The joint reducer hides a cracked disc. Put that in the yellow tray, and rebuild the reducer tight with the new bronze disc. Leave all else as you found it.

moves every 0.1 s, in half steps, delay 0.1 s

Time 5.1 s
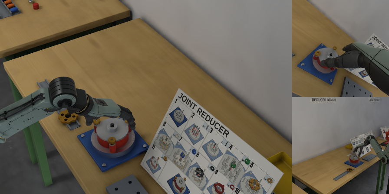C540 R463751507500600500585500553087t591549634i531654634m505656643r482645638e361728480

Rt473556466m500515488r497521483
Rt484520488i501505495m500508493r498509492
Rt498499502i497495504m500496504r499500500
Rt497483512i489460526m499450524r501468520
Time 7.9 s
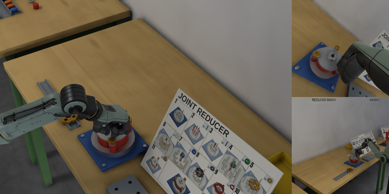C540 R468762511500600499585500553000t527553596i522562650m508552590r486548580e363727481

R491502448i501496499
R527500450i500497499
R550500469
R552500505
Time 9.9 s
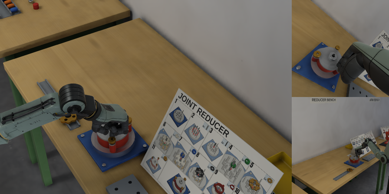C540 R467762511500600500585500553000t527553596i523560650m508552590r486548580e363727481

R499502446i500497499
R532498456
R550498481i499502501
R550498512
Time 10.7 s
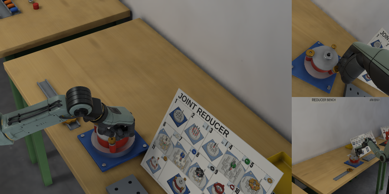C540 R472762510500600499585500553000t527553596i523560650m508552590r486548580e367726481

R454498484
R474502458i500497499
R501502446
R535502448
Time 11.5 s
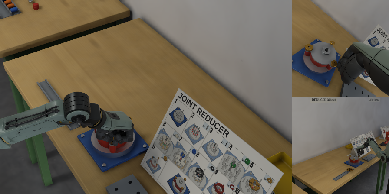C540 R473762504500600500585500553000t527553596i523556648m508552590r486548580e366727479

R468498540i498506502
R454498510i499504501
R456498480i500497499
R478500458i501493498
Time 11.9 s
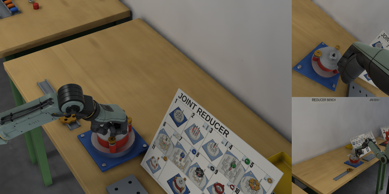C540 R466761511501600500585500553000t527553596i522567651m508552590r486548580e362728481

R507502446i502489497
R539502450i501489497
R559502453i500489496
R555500451i499492497
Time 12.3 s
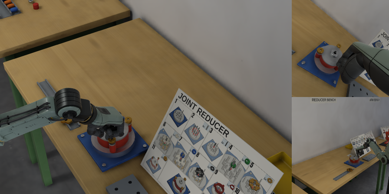C540 R465761509499600502583500556000t527553596i526562650m508552590r486548580e361728480

R545498447i498494497
R541498445496510496500
R508504488502500502500 B500500500
hold
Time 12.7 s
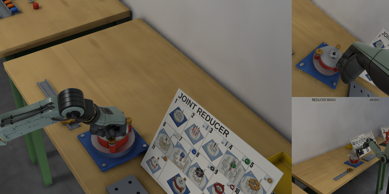C540 R466762510498600503583500555000t527553596i525557649m508552590r486548580e363727480

Ri498498499
Ri498499500
R512500482i499498499
R512500484498502498500i500496498
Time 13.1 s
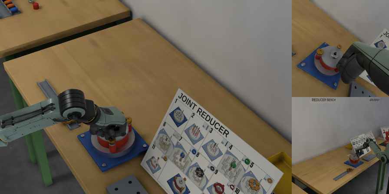C540 R466762510497600503582501557000t527553596i524554647m508552590r486548580e363727480

R510500484i500495498
R508498488
hold
R504498500
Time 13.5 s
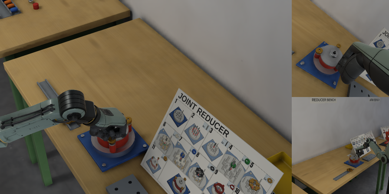C540 R466762509497600503583501556000t527552597i525547644m508552590r486548580e363727480

R502498500
R498498502498502498500i499502501
R486496508496506496500i498503501
R480494512496508496500i498503501
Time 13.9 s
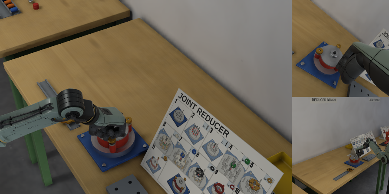C540 R465762509499600502584500555000t527552597i525550646m508552590r486548580e361728480

Ri498505502
R498498500i499505502
R502500496500500500500
Ri500503501
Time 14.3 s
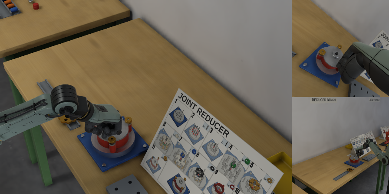C540 R463761511500600500585500553000t527553596i524555648m508552590r486548580e358729481

Ri500502501
Ri500501500
R500500500
R504502498
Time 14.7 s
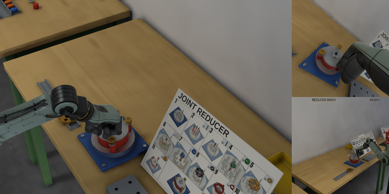C540 R463761510500600500585500553000t527553596i524557649m508552590r486548580e358729481

R506502484i500498500
R509500462
R519500454i500499500
R540498469
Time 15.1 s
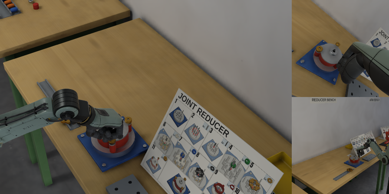C540 R464761505500600500585500553000t527553596i524553647m508552590r486548580e359728480

R550500497i499504501
R544500529i499507502
R519500550498500500500
R485500550i499505502
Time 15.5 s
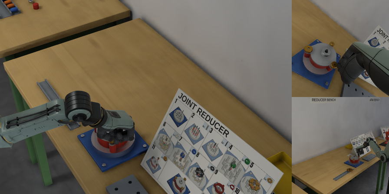C540 R474761506500600500585500552000t527552597i523557649m508552590r486548580e367726480

R458500533i499505502
R446498501
R458498471i500499500
R487502452i500499500
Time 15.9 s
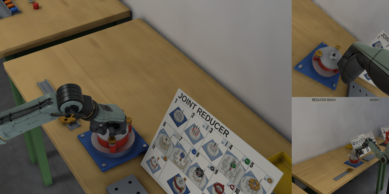C540 R465761510500600500585500553000t527553596i522566651m508552590r486548580e361728481

R517502448i500496499
R547502453498504500500i499494498
R559502455i498492498
R549502453i498492498
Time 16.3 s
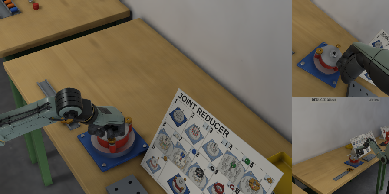C540 R466761509498600502583500556000t527553596i525564651m508552590r486548580e362728480

Ri498492497
R535500445
Ri499483495
R498498496i500495498
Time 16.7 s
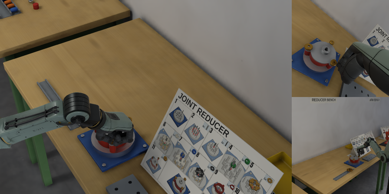C540 R472762500499600501585500552000t527552597i523556648m508552590r486548580e366727479

R500494524i500501500
R516498536
R516502532i500502501
R488504530
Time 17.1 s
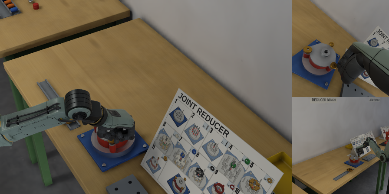C540 R474761505500600500585500552000t527552597i524555648m508552590r486548580e367726480

R460500517i499503501
R446498493
R457502463i500495499
R483506432i503483496
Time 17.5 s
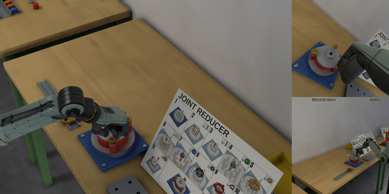C540 R468760508502600500585499552000t527553596i520577653m508552590r486548580e362728480

R515508432i504475495
R546506479i504474493
R568498527i501495498
R555502557i500501500
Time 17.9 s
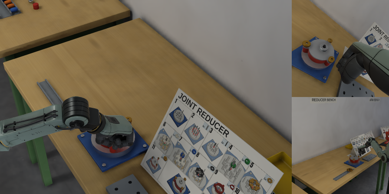C540 R474761499500600501585499552000t527553596i524553647m508552590r486548580e366727478

R541504571i499505502
R535500577
R533498579
R533500577
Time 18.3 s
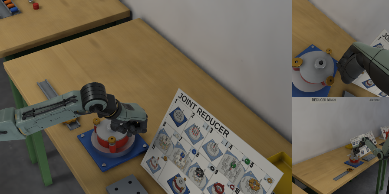C540 R483762513499600500585501552000t527553596i523558649m508552590r486548580e376723483

R525502572
R507502564
R483500550
R460498527
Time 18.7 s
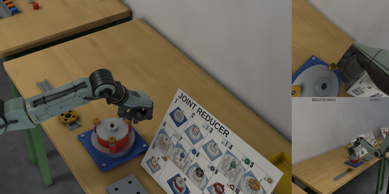C540 R487762530499600500585501552000t527553596i523558649m508552590r486548580e382719489

R450498503i500499500
R454502475i501496499
R473506456
R497508444i502482496
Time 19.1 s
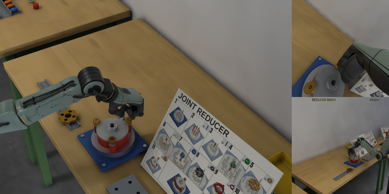C540 R480761531502600501585498552000t527553596i521580654m508552590r486548580e375723489

R517508454i503475495
R536502487i504477494
R542498521i501492497
R523500544i500499500
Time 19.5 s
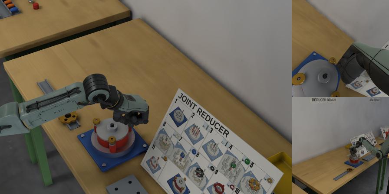C540 R486762524500600500585500552000t527553596i524555648m508552590r486548580e379721487

R495500546i499503501
R466498529
R452498505i500499500
R452502479i500498499
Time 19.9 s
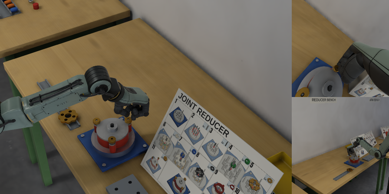C540 R484761533501600500585499552000t527553596i522566651m508552590r486548580e380720490

R467506460i501491498
R493508446i503482496
R517508452i504474495
R534504481i504474494
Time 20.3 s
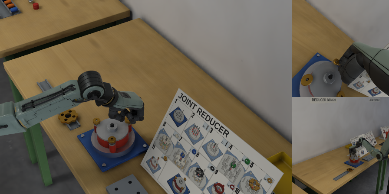C540 R481762525501600500585499552000t527553596i521570652m508552590r486548580e375723487

R540498515i501491497
R527500542i500499500
R501500548i500502501
R470498534
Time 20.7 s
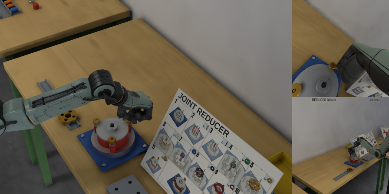C540 R487762530500600500585500552000t527552597i523556648m508552590r486548580e382719489

R454498509
R450502481
R463504461i500494498
R487508448i501485497
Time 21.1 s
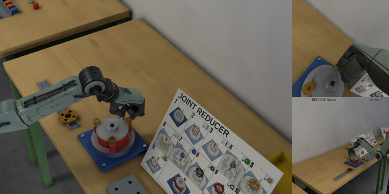C540 R481761531502600501585498552000t527553596i521578653m508552590r486548580e376722489

R509508450i502478495
R528504472i504475495
R540498507i502486496
R531500538i500497499
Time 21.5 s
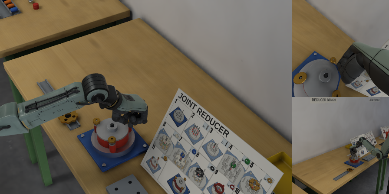C540 R485761524500600500585500552000t527553596i523557648m508552590r486548580e378722487

R505502548i500501500
R475500538i500502501
R456496513i500502501
R448500487i500500501
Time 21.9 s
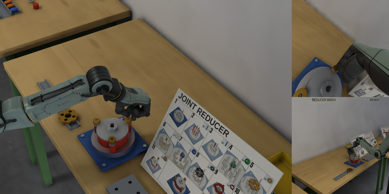C540 R485761532501600500585500552000t527552597i522562650m508552590r486548580e380720490

R458504469i501495499
R481506454i502486497
R505508452i503479496
R526506470i503474494
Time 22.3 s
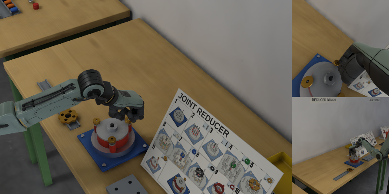C540 R481761526501600500585499552000t527553596i520575653m508552590r486548580e375723487

R540500503i503482494
R534498533i501496499
R509500546i500502501
R479500542i500502501
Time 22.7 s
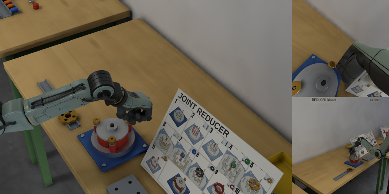C540 R487762529500600500585500552000t527553596i524554648m508552590r486548580e381720488

R460498519i499502501
R450498491
R454502471i501494499
R475508456i502488497
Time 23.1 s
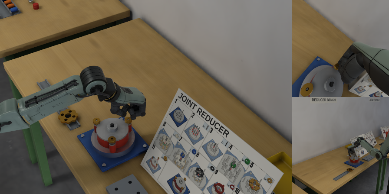C540 R481760531502600500585498552000t527553596i520576653m508552590r486548580e377722489

R501508450i503479496
R525504466i504473494
R534500487i503481495
R524500498i501496499
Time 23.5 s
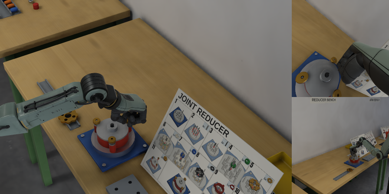C540 R484761523500600500585500552000t527553596i523557649m508552590r486548580e377722487

Ri500501500
Ri500502501
hold
hold
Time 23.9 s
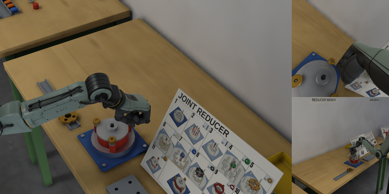C540 R486761524500600500585500552000t527552597i524556649m508552590r486548580e380721487

R508502532
R509506564
R489504562
R465502539
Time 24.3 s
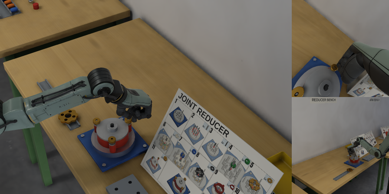C540 R487762532500600500585500552000t527552597i524557649m508552590r486548580e381720490

R452498505i499500500
R452498477
R477500456i500497499
R505504442i500494498
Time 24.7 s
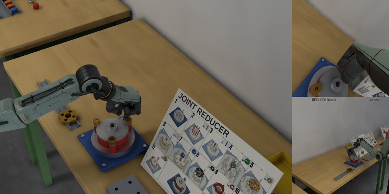C540 R477762534501600501585499553000t527553596i522565651m508552590r486548580e374723490

R535504447i500490497
R559504453i499492498
R565504469i499492497
R558500485i499497499
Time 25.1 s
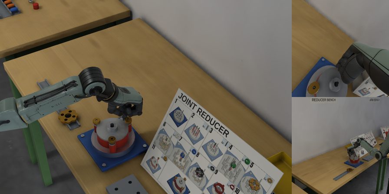C540 R480762534498600502583500555000t527552597i525554648m508552590r486548580e377722489

R532498493i499499499
R496496496i498502501
R458500495i499499500
R444502483i499498499
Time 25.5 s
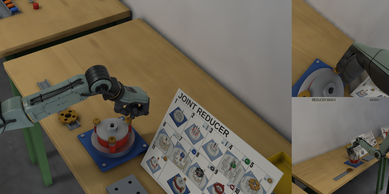C540 R484762534500600501585499552000t527552597i523561650m508552590r486548580e380720490

R460504468i500492498
R491508454i503478494
R521508456i504470493
R538506469i505466491
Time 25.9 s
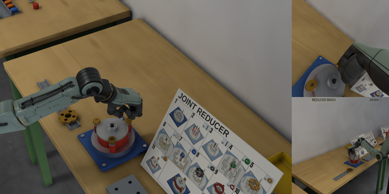C540 R480761530501600501585498553000t527553596i519581654m508552590r486548580e374723488

R532504501i505469491
R517498534i503481493
R493496548i502490495
R465498550i502492496
